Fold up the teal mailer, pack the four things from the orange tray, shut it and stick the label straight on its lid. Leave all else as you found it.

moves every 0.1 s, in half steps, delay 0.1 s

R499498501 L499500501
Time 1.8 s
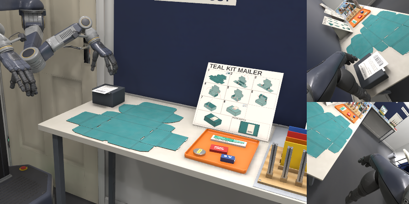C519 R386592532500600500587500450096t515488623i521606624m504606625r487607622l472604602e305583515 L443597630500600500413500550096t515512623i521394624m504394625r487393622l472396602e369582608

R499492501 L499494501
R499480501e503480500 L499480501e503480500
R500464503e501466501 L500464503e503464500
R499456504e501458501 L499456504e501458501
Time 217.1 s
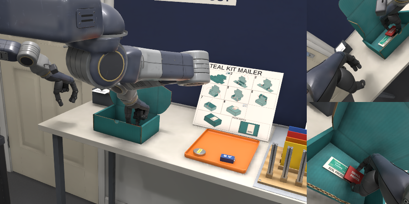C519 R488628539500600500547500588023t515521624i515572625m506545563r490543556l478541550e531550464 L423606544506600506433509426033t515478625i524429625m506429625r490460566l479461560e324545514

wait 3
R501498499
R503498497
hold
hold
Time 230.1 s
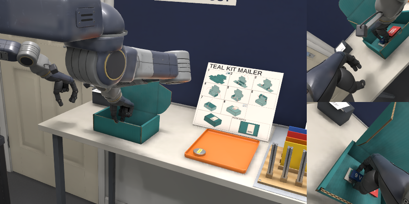C519 R473628547500600500547500588013t514527624i515567625m507545563r490543556l478541551e519552475 L423606544506600506433509426033t515478625i524429625m506429625r490460566l479461560e324545514

Rt500497500
Rm500500501r500500501l500500501
Rt501498500i500501500m500499505r500499504l500499503
Rt501496500i500504500m500500506r500497505l501497504
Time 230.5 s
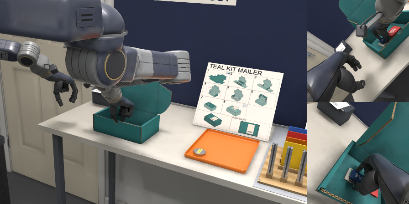C519 R473628547500600500547500588017t514524624i515569625m507544564r490543556l478541551e519552475 L423606544506600506433509426033t515478625i524429625m506429625r490460566l479461560e324545514

R501492499m500500506r500498506l501498505
R501478499m500500506r500499503l500499503
R503442497m500499505r500500502l500500502
R504410496i500501500r500500502l500500502e517448497
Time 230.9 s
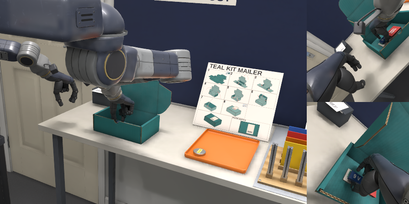C519 R473624547500600500547500588022t515521624i515573625m507544572r490540562l478539556e519551475 L423606544506600506433509426033t515478625i524429625m506429625r490460566l479461560e324545514

R518406487
R538422476r500500502l501500502
R565452460r500500502e557468447
R583480447e567478428
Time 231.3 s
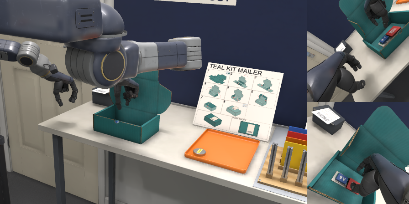C519 R479606544500600500547500588022t515521624i515573625m507543574r490540565l479539559e526541472 L423606544506600506433509426033t515478625i524429625m506429625r490460566l479461560e324545514

R591494441l500500501e566488419
R591498438e560490413
R590498440e551492407
R590500440e544494403
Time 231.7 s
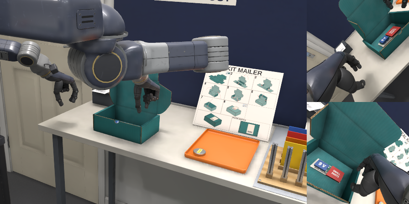C519 R502604529500600500547500588022t515521624i515573625m507543574r490540566l479539560e542537448 L423606544506600506433509426033t515478625i524429625m506429625r490460566l479461560e324545514

R588502438e534488402
R586500441500498500500t500499500i500501500e526488402
R580502447500492500500e517490405
R572506452500486500500t500497500i500502500e510486412
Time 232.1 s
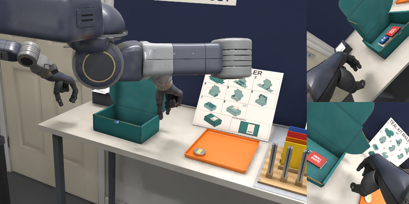C519 R519605517500600500546500589023t515520624i515574625m507543574r490540566l479539560e548535431 L423606544506600506434509426033t515478625i524429625m506429625r490460566l479461560e324545514

R560510461500478500500e503482428
R552514470500470500500t500496500i500503500
R545516474500466500500
R542516477499464499500t500496500i500504500
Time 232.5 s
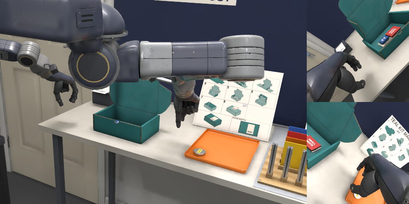C519 R533608508499600500525500597029t515516624i515577625m507543574r490540566l479539560e548530411 L423606544506600506433509426033t515478625i524429625m506429625r490460566l479461560e324545514

R542518477499462499500
R544516475501462499500t500496500i500504500
R544516475501462499500
R539516477500462500500t500497500i500503500
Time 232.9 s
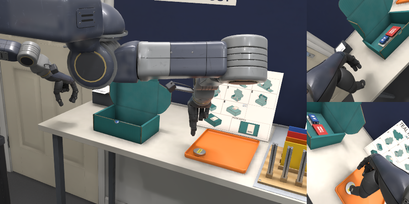C519 R543612503500600500497500600035t514512624i515581625m507543574r490540566l479539560e547534404 L423606544506600506433509426033t515478625i524429625m506429625r490460566l479461560e324545514

R531514480501466501500
R522510486501474501500
R511506491500484500500
hold
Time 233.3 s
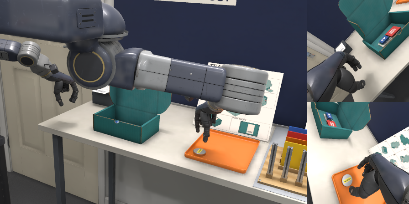C519 R548615500499600501477499597037t514511624i515583625m507543574r490540566l479539560e546545401 L423606544506600506433509426033t515478625i524429625m506429625r490460566l479461560e324545514

R499498499
hold
R499502499
R501526499e500508506
R501552499
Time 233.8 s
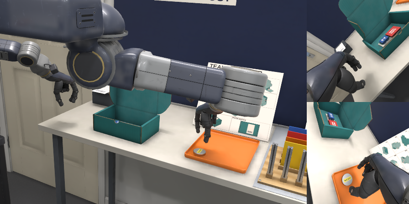C519 R548616500499600500477499597037t514511624i515583625m507543574r490540566l479539560e546546401 L423606544506600506433509426033t515478625i524429625m506429625r490460566l479461560e324545514

R499560499499500499500
R499556499
R500540497
R500520497
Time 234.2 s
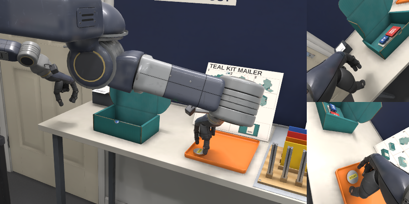C519 R549627500500600500477500597037t514511624i515583625m507543574r490540566l479539560e546552403 L423606544506600506433509426033t515478625i524429625m506429625r490460566l479461560e324545514

R499506499
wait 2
Rt500502500i500499500
Rt501506500i501494500l500500499
Rt501511500i501489500m500500498r500500497l500500498
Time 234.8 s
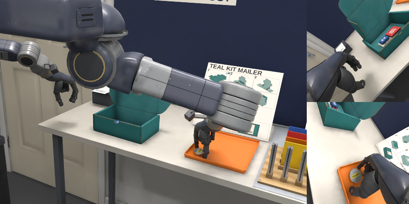C519 R549630500500600500477500597037t514511624i515583625m507543574r490540566l479539560e545554403 L423606544506600506433509426033t515478625i524429625m506429625r490460566l479461560e324545514

Rt501515499i501485499m500500497l501500497
Rt500510499i500491499m500500497r500500497
Rt499497500i499503500m500500502r500500502l500500502
Rt500499500i500499500
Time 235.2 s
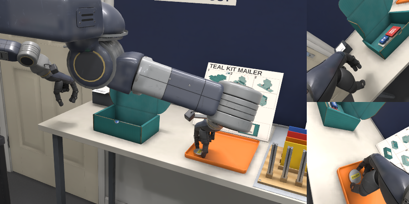C519 R549630500500600500477500597023t515520624i515574625m507543571r490540563l479539557e545554403 L423606544506600506433509426033t515478625i524429625m506429625r490460566l479461560e324545514

Rt501505499i501493499m500500501r500500502l500501501
Rt501512498i501487498m500500497r500500497l501500498
Rt501514498i502487498l501500497
Rt501514498i502487498m500500497l501500497
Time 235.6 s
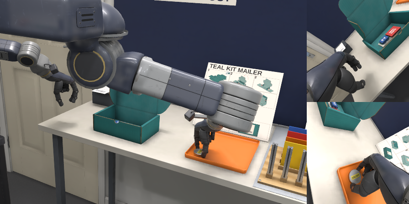C519 R549630500500600500477500597023t515520624i515573625m507543572r490540564l479539558e545554403 L423606544506600506433509426033t515478625i524429625m506429625r490460566l479461560e324545514

Rm500500497r500500497
Ri501486498m500500497l500500498
Ri501486497m500500497r499500497l500500498
hold
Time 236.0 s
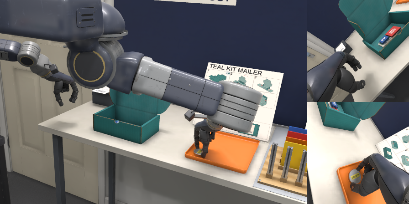C519 R549630500500600500477500597022t515521624i516573625m507543568r491540560l479539555e545554403 L423606544506600506433509426033t515478625i524429625m506429625r490460566l479461560e324545514

Rm500500497r500501497l500501498
hold
hold
R500484497t501514497m500501498r499501499l500501499
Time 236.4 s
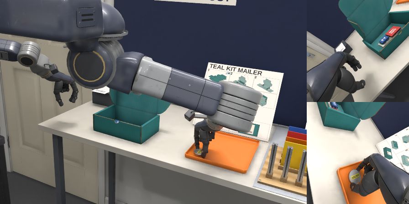C519 R549630500500600500477500597023t515520624i516572625m507543564r491541557l479540552e545554403 L423606544506600506433509426033t515478625i524429625m506429625r490460566l479461560e324545514

R499466499500502500500e506472497
R490454504500508500500e508456500
R480452509500516500500m500501499r500502499l500501499
R469458515500526500500
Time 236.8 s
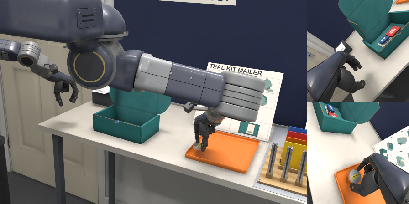C519 R548623501500600500481500598023t515520624i516572625m507544563r490541557l478541552e546548403 L423606544506600506433509426033t515478625i524429625m506429625r490460566l479461560e324545514

R461466517500532500500
R456468519500534500500
R455470520500536500500e503452531
R455470520501536501500e502492524
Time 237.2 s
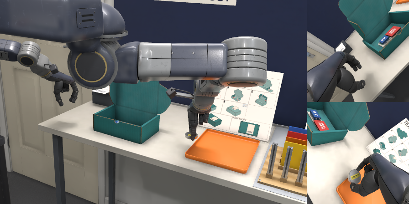C519 R539615505501600499505501600023t515520624i516572625m507545562r490543556l478542551e548532408 L423606544506600506433509426033t515478625i524429625m506429625r490460566l479461560e324545514

R458468520501538501500
R459468522500538500500
R456470525500536500500
R449474529500530500500
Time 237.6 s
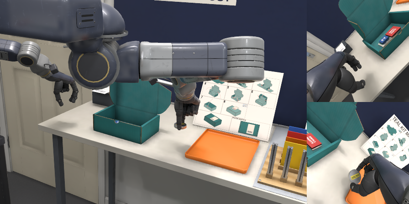C519 R529608511500600500536500593023t515520624i516572625m507545562r490543556l478542551e549533416 L423606544506600506433509426033t515478625i524429625m506429625r490460566l479461560e324545514

R440482536500524500500e497510575
R431492545500514500500e491512586
R423498553500506500500e484516596
R417502556e474516601
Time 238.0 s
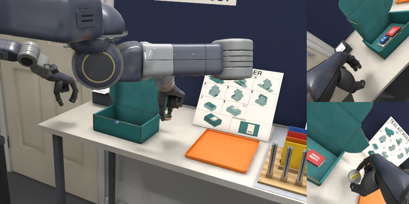C519 R516605520500600500546500589023t515520624i516572625m507545562r490543556l478542551e548535429 L423606544506600506433509426033t515478625i524429625m506429625r490460566l479461560e324545514

R416506558e466514601
R417510556e459518594
R421516552e456524583
R437542539e457534567
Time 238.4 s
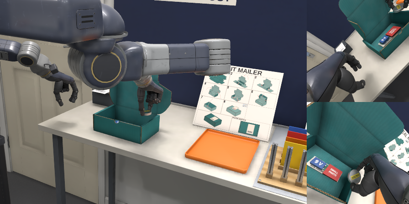C519 R498607533500600500547500588023t515520624i516572625m507545562r490543556l478542551e541539451 L423606544506600506433509426033t515478625i524429625m506429625r490460566l479461560e324545514

R452564526e462540550
R472564514e473538530
R487552504
R496540499
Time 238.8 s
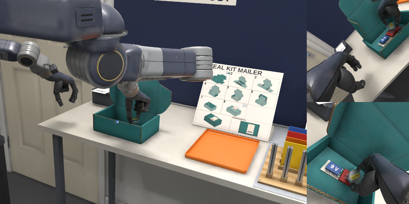C519 R489620539500600499547501588023t515520624i516572625m507545562r490543556l478542551e533546463 L423606544506600506434509426033t515478625i524429625m506429625r490460566l479461560e324545514

R500528497
R501514499
hold
hold
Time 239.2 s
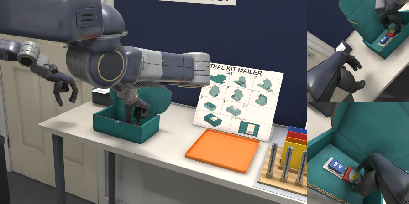C519 R488625539500600500547500588024t515520624i515572625m507545562r490543556l478542551e531551464 L423606544506600506433509426033t515478625i524429625m506429625r490460566l479461560e324545514

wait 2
R500500497t501512498i501490498
Rt500504499i500496499
Rt500499500i500501500
Rt500498500i500502500
Ri501500500
Rt500499500i500501500
Rt500497500i500503500
hold
Rm500499503r500498502l500499502
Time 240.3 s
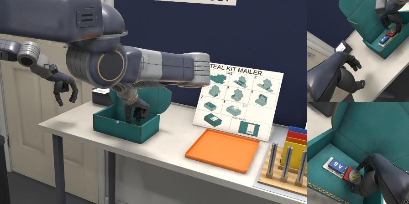C519 R488626539500600500547500588029t515516624i515576625m507545562r490543556l478542551e531551464 L423606544506600506433509426033t515478625i524429625m506429625r490460566l479461560e324545514

Ri500502500m500498507r500499504l501498503
Rt500497500i500504500m500499509r500497505l501498506
Rm500499507r500499506l500499503
Rm500500505r500500504l500500502
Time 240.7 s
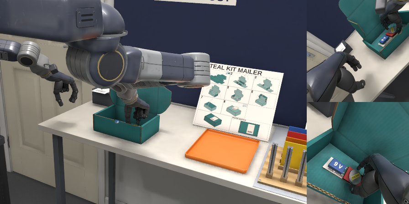C519 R488626539500600500547500588031t515515624i515579625m507543569r490541560l478540554e531551464 L423606544506600506433509426033t515478625i524429625m506429625r490460566l479461560e324545514

Rr500501503l500500502
R501494499t500499500i499501500r500500502
R501468499r500500502
R501438496i500501500l501500502e508466497
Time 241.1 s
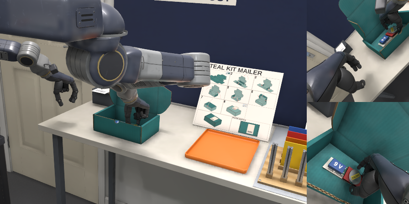C519 R488625539500600500547500588035t515512624i515581625m507543574r490541564l478540558e531551464 L423606544506600506433509426033t515478625i524429625m506429625r490460566l479461560e324545514

R507420493r500500501e514454491
R518418487501500501500e521448481
R544436473503502506500
R569458455506500511500
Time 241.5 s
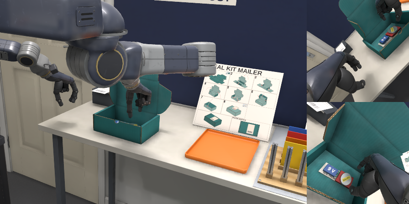C519 R491608537499600501547500588036t515512624i515582625m507543574r490541566l479540559e537540457 L423606544506600506434509426033t515478625i524429625m506429625r490460566l479461560e324546514

R581476442510500521500e561502375
R584486437513500527500e553510354
R584490434514500528500e535514350
R581492437514500528500e518512353
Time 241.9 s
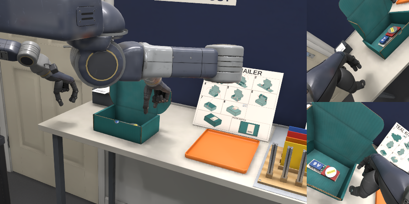C519 R509603525483598509547500588036t515512624i515582625m507543574r490541566l479540559e548541426 L423606544506600506433509426033t515478625i524429625m506429625r490460566l479461560e324545514

R570490448513500524500e503506383
R553492460510500518500e496500415
R531496477504500510500
hold
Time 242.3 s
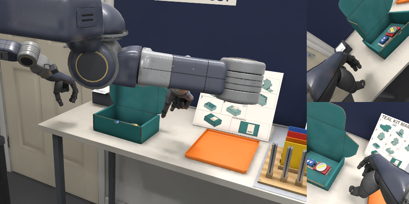C519 R521601515468593518547499588036t515512624i515582625m507543574r490541566l479540559e548542408 L423606544506600506434509426033t515478625i524429625m506429625r490460566l479461560e324545514

R499500499500500500500
hold
hold
R500498497t500498501i500503501m499500504r500499501
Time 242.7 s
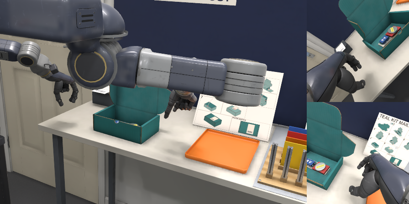C519 R522601514467593518547500588036t515512624i515582625m507543574r490541566l479540559e548542406 L423606544506600506433509426033t515478625i524429625m506429625r490460566l479461560e324545514

Rt500491501i502511501m499501518r500496510l500498504
Rt500483500i504515501m498520540r499505534l501498523
Rt500480498i505519498m498550544r497543553l497520544
Rt500485498m499559530r499561543l491555540
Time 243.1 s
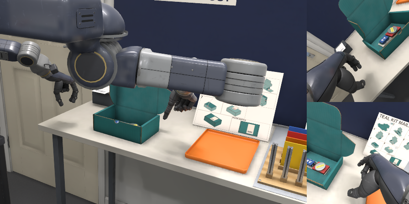C519 R522601514467593518547500588060t515499625i518596626m505552606r489539591l480536575e548542406 L423606544506600506433509426033t515478625i524429625m506429625r490460566l479461560e324545514

Ri502507498m500536510r498554518l492559520
Rm500519500r499530501l495543498
Rr499514498l500518493
Rt500501501i500499501m500504500r500505499 Lt500501500i500499500m500499500
